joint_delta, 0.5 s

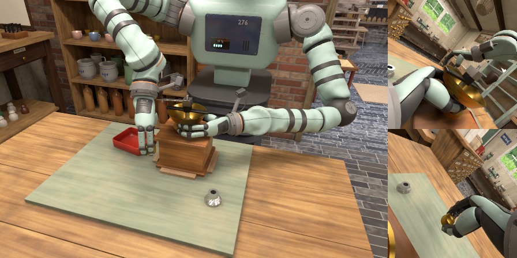R joints 111 48 -112 94 -123 46 -120, 599 -100 131, -1 0 -100, 97 24 -1, 19, tips 13 23 104, 19 55 105, 5 54 105. L joints 36 34 -49 108 25 -10 111, 464 -54 136, -9 -100 -3, -100 9 0, 49, tips 12 -10 104, 16 -69 105, 3 -74 105. Torso joints 225. Base. Camera 1073 136 488, -83 -23 -51, -27 96 2

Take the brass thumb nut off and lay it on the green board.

R388381499251509488528485t501511497i499493498m500495498 L500500500502500499500485t500490499i502505500m498506499 B500500500
